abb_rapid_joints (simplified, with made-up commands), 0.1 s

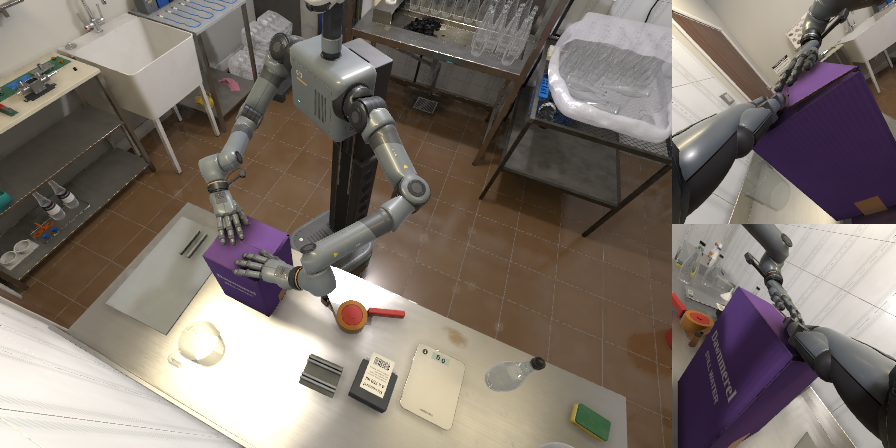R joints 35 12 -40 93 55 -48 -23, 561 163 257, 14 42 -90, 28 85 44, 29, tips 58 103 74, 33 142 97, 6 155 99, -22 144 97. L joints 13 74 -13 88 128 -56 -68, 563 377 262, 21 -31 -93, -52 77 -37, 28, tips 59 -103 74, 33 -143 96, 6 -153 101, -22 -145 97. Torso joints 818. Base. Camera 706 819 1195, -38 -42 -83, -79 62 4
T_ROB_R: MoveAbsJ [34.8,11.9,-40.5,93.4,54.5,-48.3,-22.5], v10, fine, tool0;
T_ROB_R: g_MoveTo 29.1;
T_ROB_R: Set_thumb [58.3,102.8,73.8];
T_ROB_R: Set_index [33.3,142.4,97.3];
T_ROB_R: Set_middle [5.6,154.5,99.2];
T_ROB_R: Set_ring [-21.9,144.0,96.8];
T_ROB_L: MoveAbsJ [12.8,74.0,-13.4,88.2,127.5,-56.4,-67.9], v10, fine, tool0;
T_ROB_L: g_MoveTo 28.4;
T_ROB_L: Set_thumb [59.0,-102.9,74.0];
T_ROB_L: Set_index [33.3,-142.7,95.8];
T_ROB_L: Set_middle [5.6,-153.0,100.9];
T_ROB_L: Set_ring [-21.9,-144.7,96.7];
Set_torso [818.5];
Set_base [0.0,0.0,0.0];

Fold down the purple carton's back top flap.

T_ROB_R: MoveAbsJ [35.2,11.7,-40.8,92.8,54.0,-48.8,-21.9], v30, fine, tool0;
T_ROB_R: g_MoveTo 28.2;
T_ROB_R: Set_thumb [58.6,102.6,73.8];
T_ROB_R: Set_index [33.3,143.4,94.3];
T_ROB_R: Set_middle [5.6,152.5,102.2];
T_ROB_R: Set_ring [-22.2,142.7,98.3];
T_ROB_L: MoveAbsJ [13.2,73.8,-13.6,87.8,127.3,-56.5,-68.0], v20, fine, tool0;
T_ROB_L: g_MoveTo 27.3;
T_ROB_L: Set_thumb [58.6,-102.8,74.0];
T_ROB_L: Set_index [33.3,-140.7,97.7];
T_ROB_L: Set_middle [5.6,-153.0,101.0];
T_ROB_L: Set_ring [-22.2,-144.6,96.8];
